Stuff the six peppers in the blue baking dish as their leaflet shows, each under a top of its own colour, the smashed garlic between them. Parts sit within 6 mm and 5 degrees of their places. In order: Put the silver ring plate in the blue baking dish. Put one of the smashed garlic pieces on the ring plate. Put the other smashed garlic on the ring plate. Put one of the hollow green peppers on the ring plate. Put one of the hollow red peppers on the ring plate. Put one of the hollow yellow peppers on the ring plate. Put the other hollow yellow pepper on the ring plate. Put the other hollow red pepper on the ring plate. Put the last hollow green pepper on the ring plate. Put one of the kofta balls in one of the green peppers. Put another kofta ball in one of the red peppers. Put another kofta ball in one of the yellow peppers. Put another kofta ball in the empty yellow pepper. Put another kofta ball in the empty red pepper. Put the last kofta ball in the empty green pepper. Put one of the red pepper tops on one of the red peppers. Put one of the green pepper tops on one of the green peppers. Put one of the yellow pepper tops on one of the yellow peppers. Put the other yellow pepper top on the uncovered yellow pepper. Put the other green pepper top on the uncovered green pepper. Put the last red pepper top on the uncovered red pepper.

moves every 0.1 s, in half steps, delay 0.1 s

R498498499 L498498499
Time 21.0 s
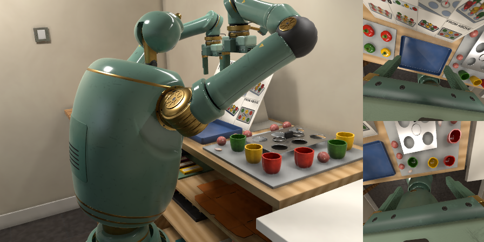C517 R539548512500600500550500413110e560515446 L529557608501600500551500414110e461522628

B500505501
B501516504
B503530508
B504543511
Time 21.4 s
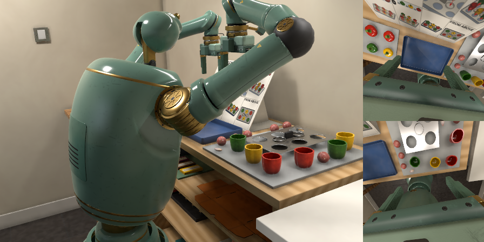C517 R537547516500600501551501414110e559515450 L526557612500600501552500415110e459522631

B504551513
B504554514
L498498499 B504552513
B504544511
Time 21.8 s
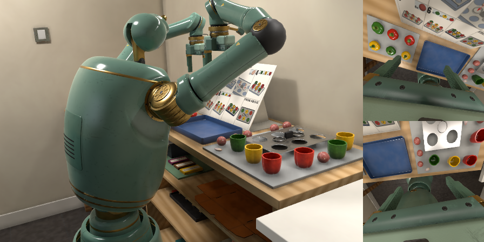C517 R526547541500600500554500416110e551515474 L511557637501600500555500417110e444522651

B503534509
B502519505
hold
hold
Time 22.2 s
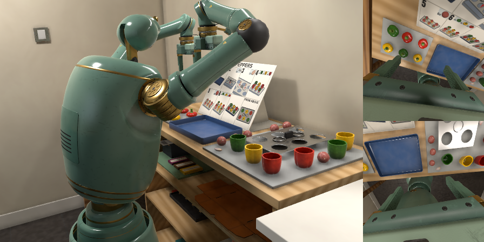C517 R520547555500600500556500417110e545515490 L502557650501600500557499418110e434522665

hold
hold
hold
R498500499
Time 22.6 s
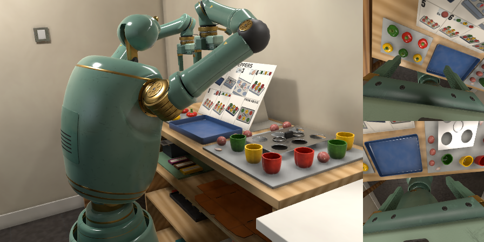C517 R520547554500600500556500417110e545515490 L502557650501600500557500418110e434522665

R494502500502500504500
R488502505503502508500
R485504508505502512500
R481506510507504516500
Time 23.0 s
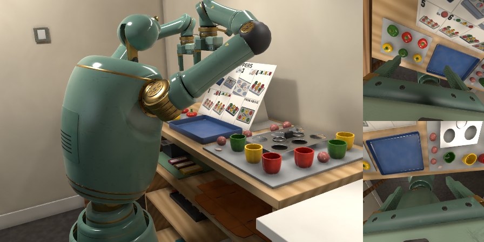C517 R518548555496600502555504417110e546516491 L503557650500600500557500418110e434522665

R472506511510506522500e514524496
R467504514511508528500
R460500516511510533500
R456496515511512539500
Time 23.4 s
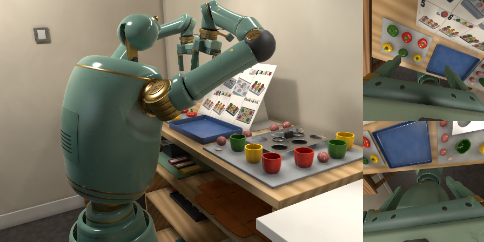C517 R512549558478597510549520415110e549521491 L503557649501600500557500418110e434522665

R451488514512514544500
R449478514511518552500
R447468513507522559500
R450456510504524566500
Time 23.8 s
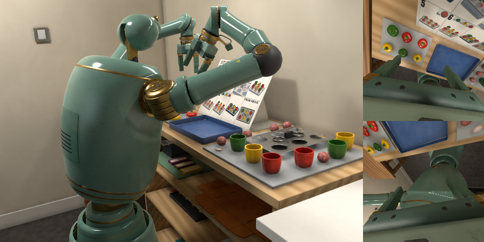C517 R501546561448582522527540413110e554531490 L503557649501600500557500418110e434522665

R458440506500526574500e516572485
R468426504493528581500e514580483
R482414500487528589500e508578478
R501402496482528595500e502578473
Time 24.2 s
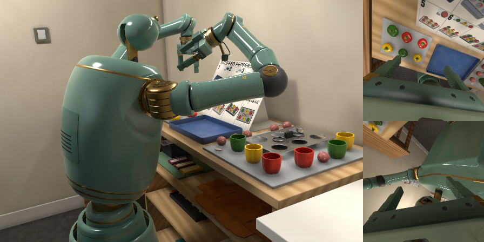C517 R493532563417543535483541410110e557546487 L503557650501600500557500418110e434522665

R525396492475524600500e497578466
R549396489469520607500e490574465
R574402487465516612500e484574460
R601412487462510615500e480572456
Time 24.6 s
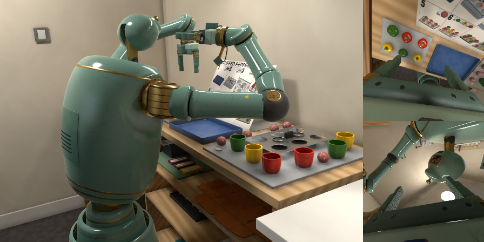C517 R501510561414484549452493413110e557562480 L503557650501600500557500418110e434522665

R622428486460504621500e475566455
R641450486459498625500e469562453
R652478486460494626500e464554450
R656506484464490628500e461546448
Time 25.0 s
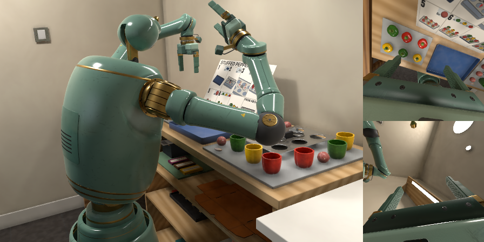C517 R529496558454438564486434426110e551576469 L503557650501600500557500418110e434522665

R658536485466488632500e459538449
R648568487469486631500
R631592483475488631500
R609604480477494625500
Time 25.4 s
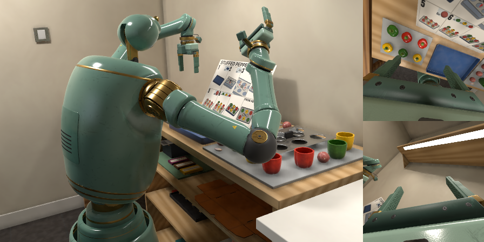C517 R562507555512440579562442447110e542583457 L503557650500600500557500418110e434522665

R585604475476500611500e465488452
R557600473473502598500e470474456
R531600474473502593500e474468462
R505600475471502586500e479464466
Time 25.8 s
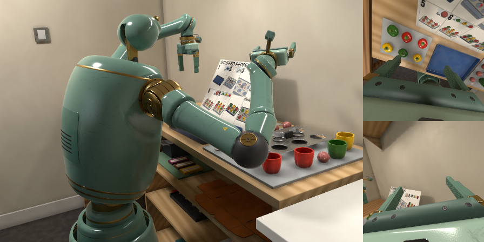C517 R579529549545482587589498454110e534581446 L503557649501600500557500418110e434522665

R485600477469502579500
R467594477467502575500
R451586474464502569500
R438578474462500565500e495446485
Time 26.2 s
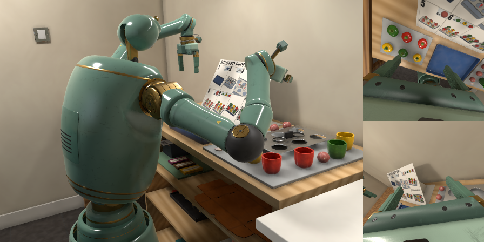C517 R574551544543530585576539448110e530574440 L503557649500600500557500418110e434522665

R431568473463498558500e496446489
R424560469462498554500e498450490
R422550468461496546500e503452497
R428542464459494541500e506456500
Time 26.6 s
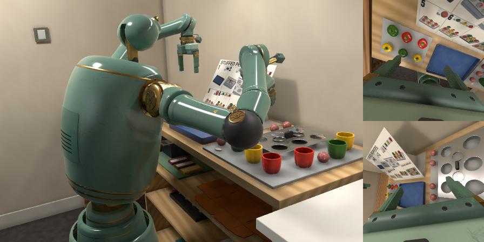C517 R559566537522567571556551435110e528565437 L503557649500600500557500418110e434522665

R440538459456496536500e512450508
R467534456452500525500e515440513
R494532458451502514500e520440520
R506526463454502508500e525444526
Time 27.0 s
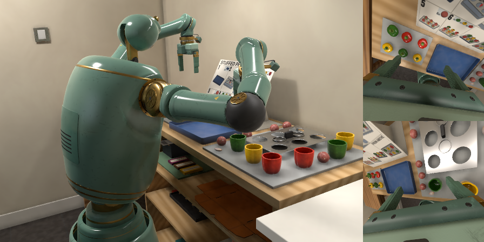C517 R549575528503590544546538420110e530555438 L503557649501600500557500418110e434522665

R510518469458502506500e526452531
R508514475463500503500e525460532
R506510481470498501500e521470528 L498500499
R507506485476498500500e517480523
